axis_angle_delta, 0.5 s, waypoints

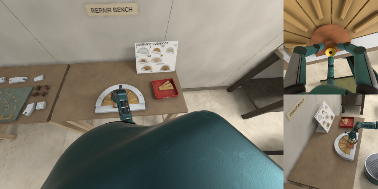R 498 -118 909, 1 0 -100, -99 -17 -1, 44, tips 0 -31 152, 26 15 152, -26 15 152. Base. Head -37 61. Camera 83 -40 1720, 39 -30 -87, -60 -80 0

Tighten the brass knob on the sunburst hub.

position: 0.0 0.0 0.1; rotation: -0.01 0.01 1.00 45.7; gripper: 4.5; thumb: 0.0 -0.1 0.0; index: 0.0 0.0 0.0; middle: 0.0 0.0 0.0
base: 0.0 0.0 0.0
